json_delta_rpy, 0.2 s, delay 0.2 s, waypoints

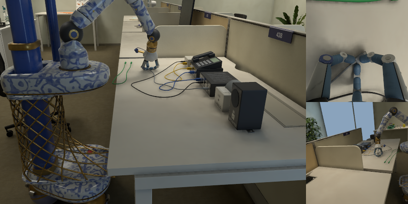R 456 290 755, -9 45 -89, 76 61 23, 14, tips 0 -14 132, 13 7 133, -13 8 132. Base. Camera 334 -1367 1195, 8 92 -37, 100 -9 0

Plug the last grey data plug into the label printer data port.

{"arm": {"position": {"x": 0.6, "y": -1.5, "z": -2.1}, "rotation": {"roll": 3.9, "pitch": 0.8, "yaw": 0.1}, "grip": 0.03, "thumb": {"thumb_x": 0.0, "thumb_y": 1.3, "thumb_z": 0.1}, "index": {"index_x": -5.4, "index_y": -2.7, "index_z": 0.0}, "middle": {"middle_x": 2.1, "middle_y": -2.0, "middle_z": 0.2}}, "base": {"forward": 0.2, "left": -0.4, "turn_left": 0.0}}
